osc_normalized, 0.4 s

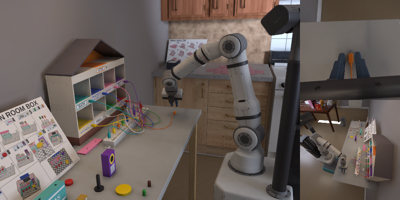R 494 -214 62, 9 -57 -82, -99 -16 0, 19. Base. Camera -14 1152 562, 42 -86 -31, -90 -43 -3

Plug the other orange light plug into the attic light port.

[0.001, -0.003, -0.202, 0.009, 0.002, -0.071, 0.66, 0.000, 0.000, 0.000]
